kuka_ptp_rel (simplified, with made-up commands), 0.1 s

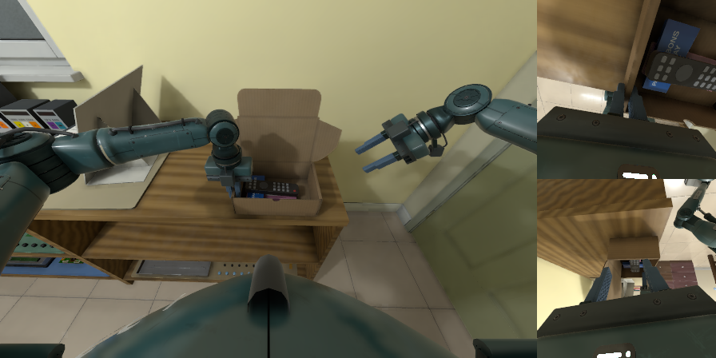R joints 87 67 -86 92 124 -69 103, 493 -261 957, 11 65 -75, -98 -3 -18, 55. L joints 84 31 -88 100 84 -90 68, 448 98 865, 0 0 -100, -2 -100 0, 9. Torso joints 333. Base. Head 0 45. Camera 111 0 1263, 71 0 -71, 0 -100 0

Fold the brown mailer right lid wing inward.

R: PTP_REL {A1 0.81, A2 -0.65, A3 -1.15, A4 -1.22, A5 1.24, A6 0.59, A7 0.97}
L: PTP_REL {A1 0.09, A2 -0.01, A3 0.08, A4 -0.04, A5 0.11, A6 -0.11, A7 -0.04}
L: GRIP(0.0)
SET_torso({t1 -1.2})
